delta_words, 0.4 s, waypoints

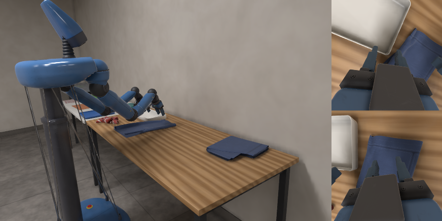R -69 515 1957, 26 88 40, 73 9 -68, 46. L -202 513 2081, 37 88 30, 73 -8 -67, 47. Base. Camera 628, -1 24 97, 100 5 0

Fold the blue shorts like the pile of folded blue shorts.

R right 1 L right 1 B542564391
